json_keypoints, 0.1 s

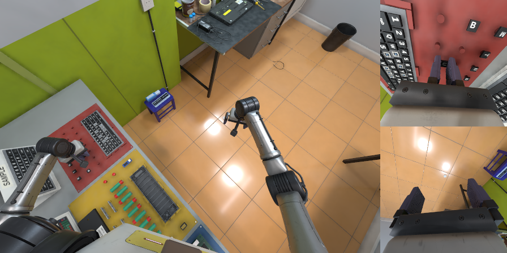R 564 -139 58, 0 0 -100, 0 100 0, 94. L 204 564 39, 0 1 -100, -86 51 0, 15. Camera 214 14 772, 35 9 -93, 26 -97 0
{"right": {"points": [564.4, -139.3, 178.1, 564.4, -196.4, 58.2, 564.4, -82.4, 58.1]}, "left": {"points": [204.5, 563.8, 159.1, 189.2, 573.5, 39.1, 219.4, 555.4, 39.0]}}

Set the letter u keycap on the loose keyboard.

{"right": {"points": [565.0, -139.4, 178.4, 565.1, -196.4, 58.4, 565.0, -82.4, 58.4]}, "left": {"points": [259.9, 571.6, 160.4, 247.3, 579.8, 40.4, 272.4, 564.7, 40.3]}}
